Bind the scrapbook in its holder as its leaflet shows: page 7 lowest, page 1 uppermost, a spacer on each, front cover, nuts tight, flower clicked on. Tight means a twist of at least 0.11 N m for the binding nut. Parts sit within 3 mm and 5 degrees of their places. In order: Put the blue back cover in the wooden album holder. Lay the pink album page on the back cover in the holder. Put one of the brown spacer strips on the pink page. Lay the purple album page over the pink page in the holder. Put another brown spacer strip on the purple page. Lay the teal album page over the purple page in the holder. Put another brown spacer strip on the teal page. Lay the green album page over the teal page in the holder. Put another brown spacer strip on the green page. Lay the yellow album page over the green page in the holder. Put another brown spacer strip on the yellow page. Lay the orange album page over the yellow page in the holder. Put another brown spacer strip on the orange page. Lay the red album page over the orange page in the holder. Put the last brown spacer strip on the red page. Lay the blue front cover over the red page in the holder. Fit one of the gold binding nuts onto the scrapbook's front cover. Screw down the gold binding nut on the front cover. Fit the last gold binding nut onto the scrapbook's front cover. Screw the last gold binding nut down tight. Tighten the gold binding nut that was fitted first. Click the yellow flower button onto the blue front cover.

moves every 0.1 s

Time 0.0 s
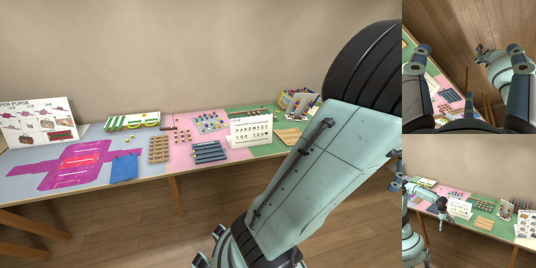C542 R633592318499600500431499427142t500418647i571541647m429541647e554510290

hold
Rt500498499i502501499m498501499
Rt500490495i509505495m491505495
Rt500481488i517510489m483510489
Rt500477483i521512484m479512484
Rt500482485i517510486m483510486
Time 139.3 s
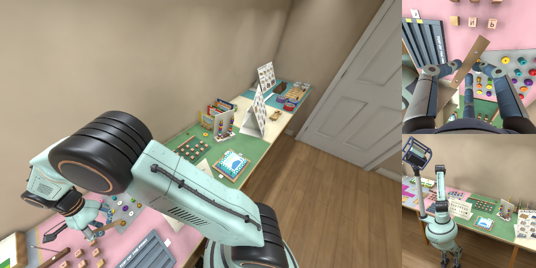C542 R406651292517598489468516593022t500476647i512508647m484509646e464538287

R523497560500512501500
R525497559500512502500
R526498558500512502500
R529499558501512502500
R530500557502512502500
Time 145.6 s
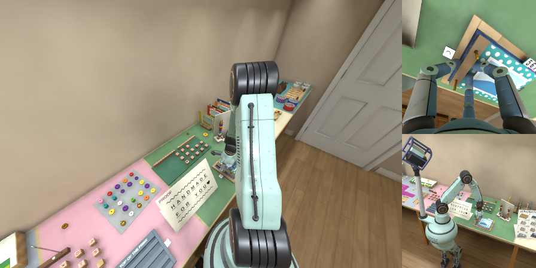C542 R538674369499600499567502574027t500473647i514510647m482510646e531531336

Rt500497499i511505500m495503500
Rt500502499i507503500m496502500
Rt500503500
Rm499500501
Ri501499500
R500498500
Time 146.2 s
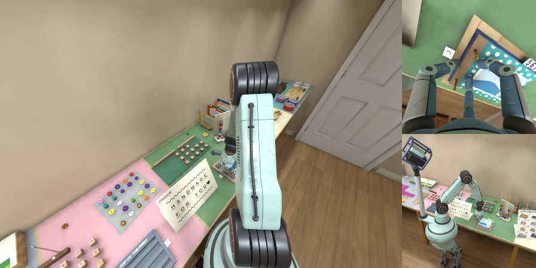C542 R538673369499600499567502574036t500473647i522514647m478513646e531531336

R500494500m499500500
R499486500
R498475502
R496467509501501501500
R494463521502501503500
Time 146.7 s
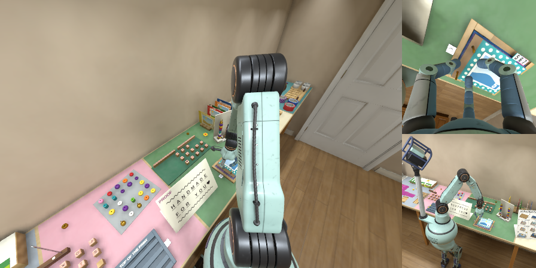C542 R537663371498600500568501574037t500473647i523513647m477513647e530525329

R491464532503501504500
R487465542504501505500
R484465546505501506500
R483466546505501507500
R482464546505501508500
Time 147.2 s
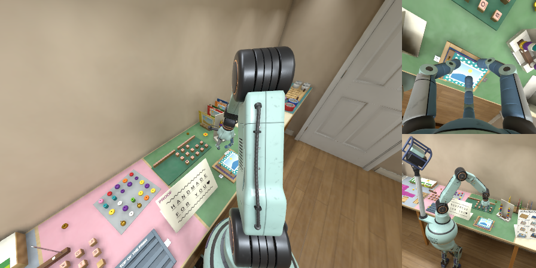C542 R530646390490599507569502573037t500473647i523513647m477513647e529522325

R481464546505501508500
R480464546505500508500
R480466545505499509500
R481468546505499510500
R482470548505499512500
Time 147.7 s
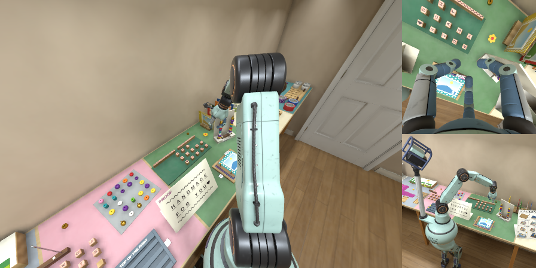C542 R518625418473595515568507573037t500473647i523513647m477513647e530527331

R483472550505498513500
R486475549505497513500
R490481541505496511500
R494488528504497508500
R497493516503498505500
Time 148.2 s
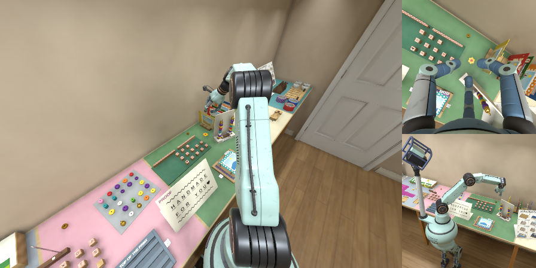C542 R511613440455587520562515577037t500473647i523513647m477513647e533539343

R499497507502499503500
hold
hold
hold
B500499500
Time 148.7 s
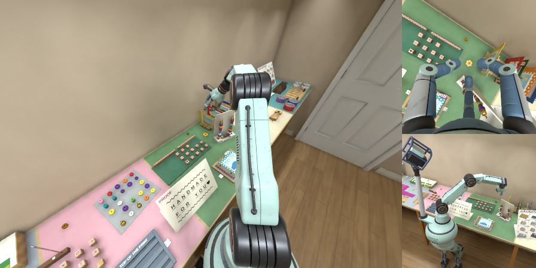C542 R510612442452585521561515578037t500473647i523513647m477513647e533540345

B500496500
B500491500
B500486501
B500481501
B500477501
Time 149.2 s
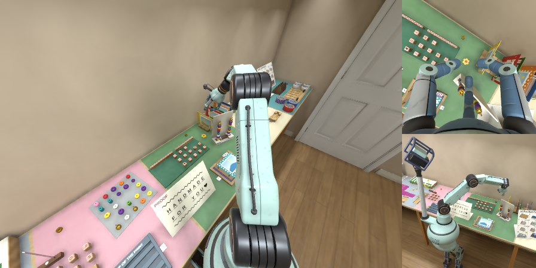C542 R510612442452585521561515578037t500473647i523513647m477513647e533540344

B500474500
B500471501
B500468501
B500466501
B499464501
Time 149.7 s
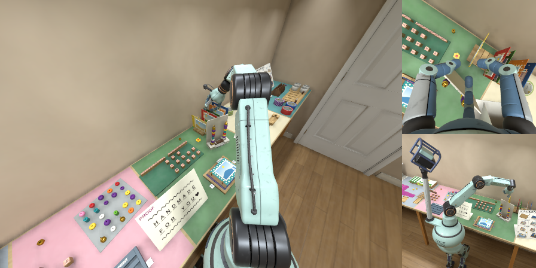C542 R510612442452585521561515578037t500473647i523513647m477513647e533540345

B499463501
B500462501
B500462501
B500463502
B500465501
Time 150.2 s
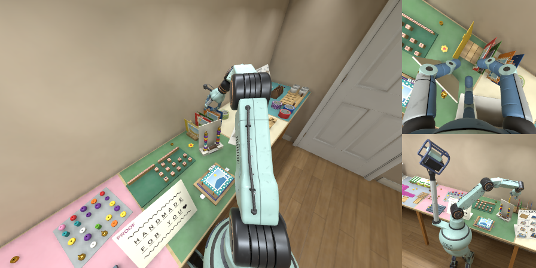C542 R510612442452585521561515578037t500473647i523513647m477513647e532540343

B500467501
B500469501
B500472501
B500475501
B500479501
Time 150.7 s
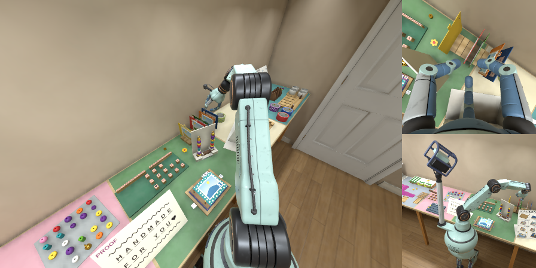C542 R510612442452585521561515578037t500473647i523513647m477513647e533540344

B500484500
B500488500
B500493500
hold
hold
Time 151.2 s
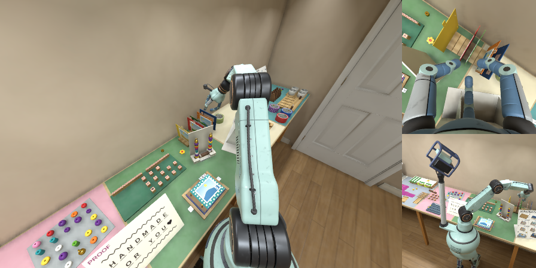C542 R510612442452585521561515578037t500473647i523513647m477513647e533540345

R499501499t500502500i499500500m501500500
R502507499t500505500i496498500m504498500
R504516499500499500500t500505500
R505530499t500505500i496498500m504498500
R505542500t500505500i496498500m504498500
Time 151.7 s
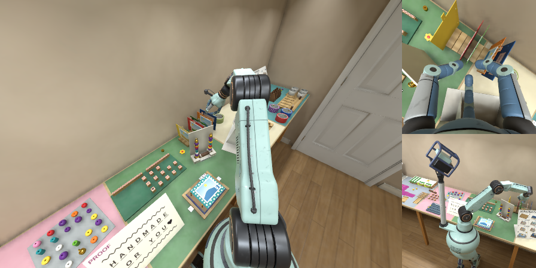C542 R512622442452585520560515579027t500480647i519511647m481511647e534542346

R503548502i496498500m504498500
R501550504500501500500t500503499i497498499m503498499
R500539503t500501500i498499500m502499500
R500525502t500502499i498499499m503499499
R500511501501501499500t500499500i501500500m499500500
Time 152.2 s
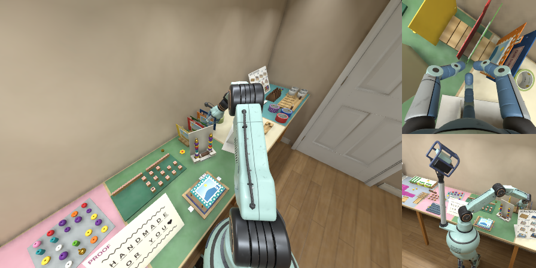C542 R512642443452585521561515578018t500484646i515509646m485509646e535550352

R500503500t500499500i500500501m500500501
Rt500499501i500500501m500500501
hold
R500501500
R497504500
R494507501501500499500
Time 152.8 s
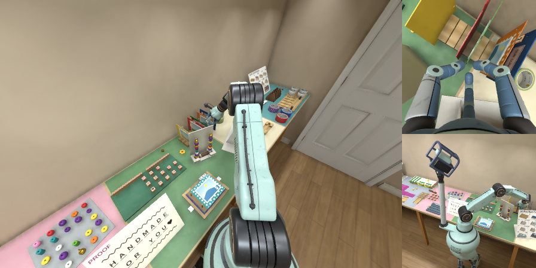C542 R512642443453585521561514578019t500482647i515509647m485509647e534550352

R490512503503499497500
R488516504503499497500
R489518506502500498500
R492517507502500499500
R494517506
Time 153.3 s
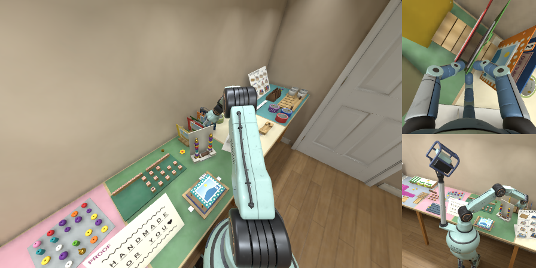C542 R507651446456586524561509579019t500482647i515509647m485509647e531554355

R494514506
R495511505
R497507503
R499504501
hold
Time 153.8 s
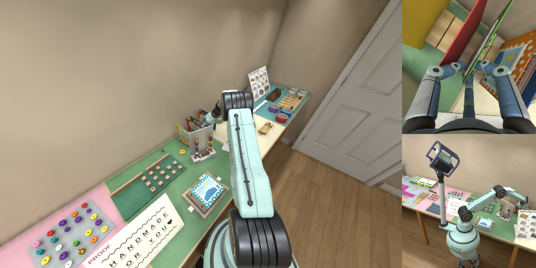C542 R505656448456586525561509579019t500483647i515509647m485509647e530559357

hold
Rt500506500i495497500m505497500
hold
Rt500506500i495497500m505497500
Rt500504499i494497499m506496499
Rt500501499i499499499m506496499
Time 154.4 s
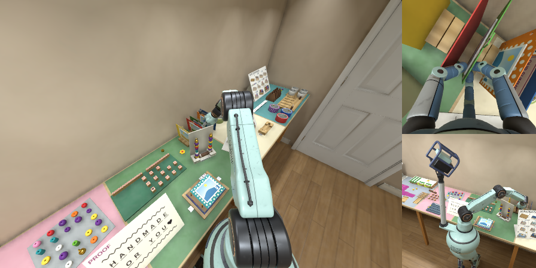C542 R505656448456586525561509579008t500488647i510507648m490507648e530559357

Rm506496499
Rt500504498i497497498m503497498
Ri496497498m503497497
hold
Rm502497498
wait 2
R500496500
R500489500
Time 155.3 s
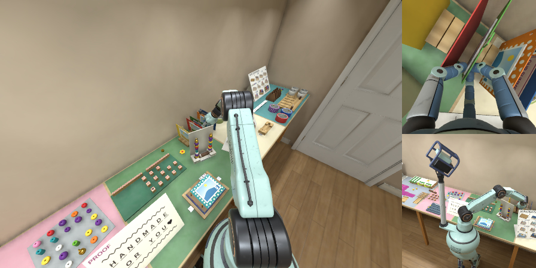C542 R505655448456586525561509579005t500488647i508506646m493506647e530559357

R499477499502502497500
R499465499505504495500
R497453499507506494500
R496446500507506494500
R495441503505504496500
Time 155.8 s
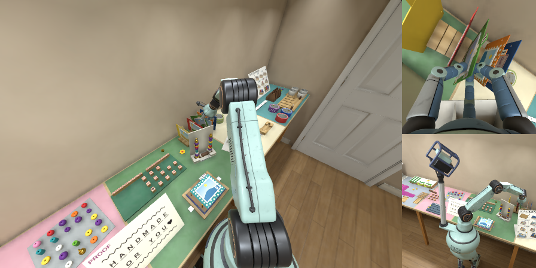C542 R504638448464587534566498575004t500488647i508506646m493505646e526544347

R494440505
R497440504500500500500
R501443499500499502500
R512449489500497506500
R522455480502493511500
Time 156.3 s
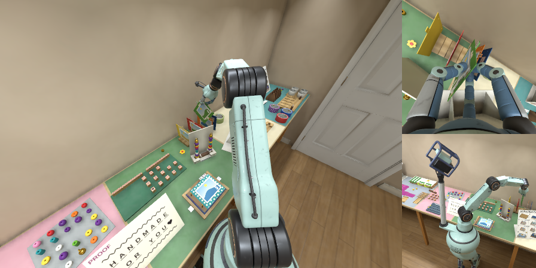C542 R505605448463585537567497574004t500488647i507505646m493505646e528534339

R528463474505487514500
R529471471508482517500
R527477473511480522500
R523482476513481525500
R520488481514486528500
